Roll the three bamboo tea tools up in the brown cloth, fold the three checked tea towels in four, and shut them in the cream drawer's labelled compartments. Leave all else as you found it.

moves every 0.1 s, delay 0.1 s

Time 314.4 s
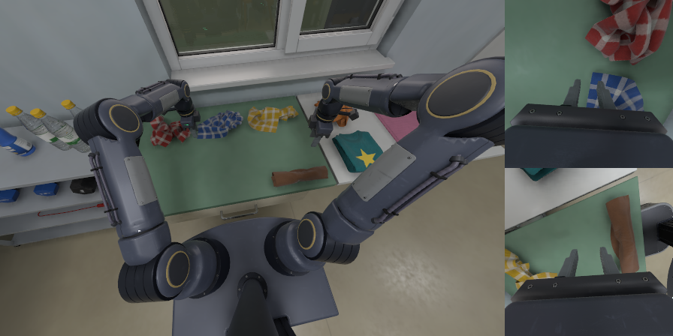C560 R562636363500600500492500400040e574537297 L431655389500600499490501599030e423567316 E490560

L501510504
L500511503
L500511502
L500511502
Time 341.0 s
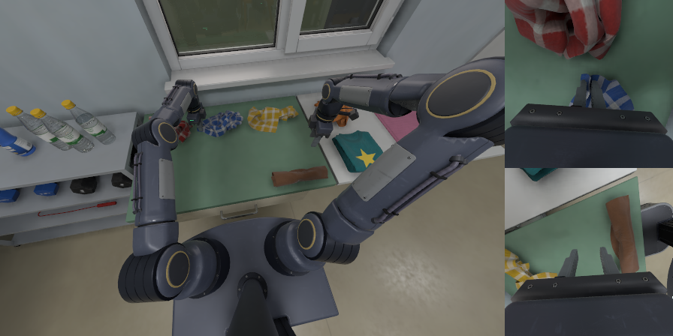C560 R562636363500600500492500400040e574537297 L432666406500600500506500600008e431592329 E490560

L500502498500500500504
hold
L500503498500500500497
hold
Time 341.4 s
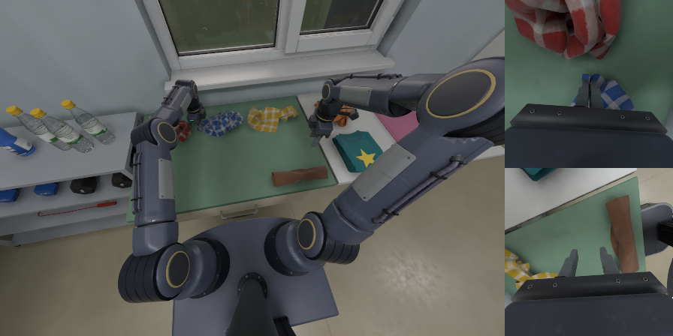C560 R562636363500600500492500400040e574537297 L432666406500600500506500600003e431591329 E490560

hold
hold
hold
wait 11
L500498496
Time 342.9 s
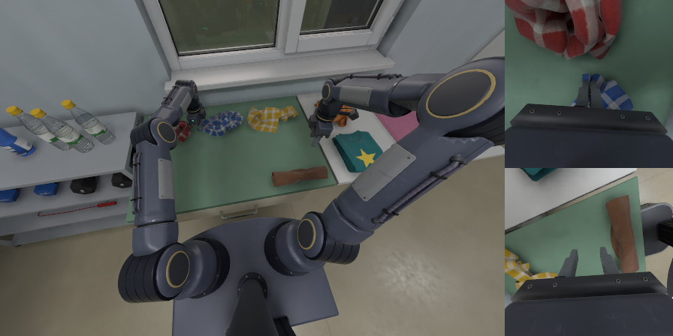C560 R562636363500600500492500400040e574537297 L432666406500600501506499600002e431591328 E490560

L501494494500500499500
L501488493501499498500
L501483492501498498500
L502480492502498498500
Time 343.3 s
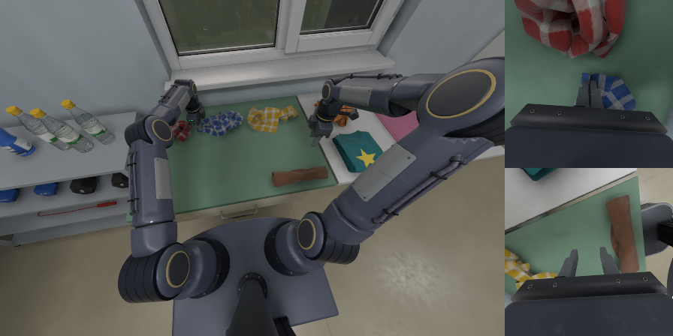C560 R562636363500600500492500400040e574537297 L432664404501600501505499600002e429587327 E490560

L503479491502498498500
L502477489502498498500
L502476489502498497500
L502475489502498497500
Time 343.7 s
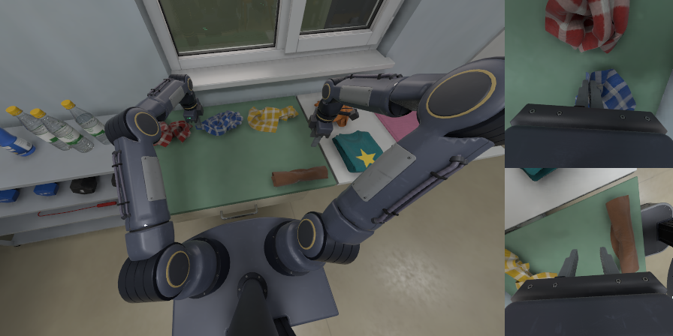C560 R562636363500600500492500400040e574537297 L433655401504600504502496600002e426576322 E490560

L501476488501498497500
L502475487502498496500
L502475486502498496500
L502471484503497495500
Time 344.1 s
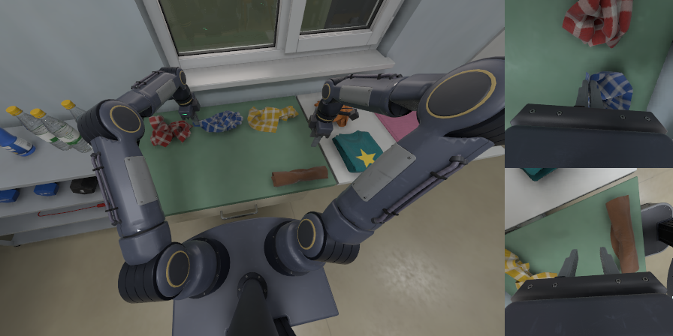C560 R562636363500600500492500400040e574537297 L434645396508599507498493600002e422567316 E490560

L503470483502497494500
L503469481503497494500
L503468480503497494500
L503467479503497493500
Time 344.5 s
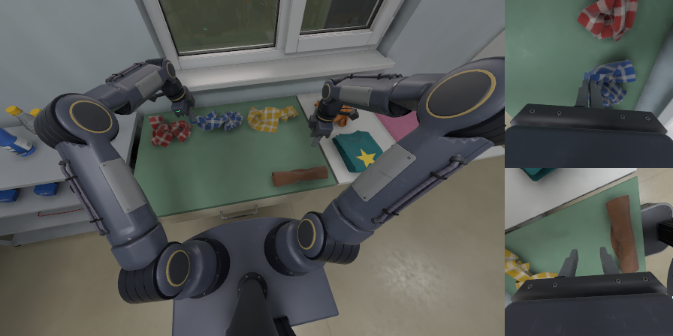C560 R562636363500600500492500400040e574537297 L435632389516598512493489599002e418556306 E490560

L502465478503497492500
L503465478503497492500
L503465478502497492500
L504467479502498492500
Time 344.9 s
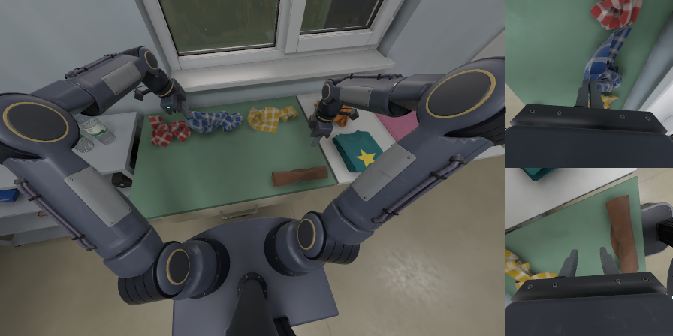C560 R562636363500600500492500400040e574537297 L437618380526595518487485598002e414547293 E490560

L503467479503498492500
L503468479502499493500
L502469480502500493500
L503469481502500493500
